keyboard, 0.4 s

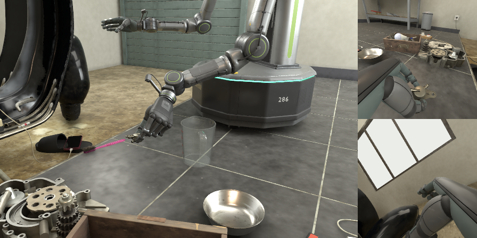R -402 56 1724, -71 26 -65, -70 -31 64, 114, tips 18 -13 147, 25 124 148, 5 125 149, -15 125 145, -33 123 122. L -137 390 890, -60 78 -15, -20 4 98, 20, tips 18 -29 148, 17 -80 149, 7 -53 75, -12 -50 67, -26 -50 61. Camera 485, 0 34 94, 100 -1 0

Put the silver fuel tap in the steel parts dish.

L> d32 r29 s77 k3 q3 j1 x15
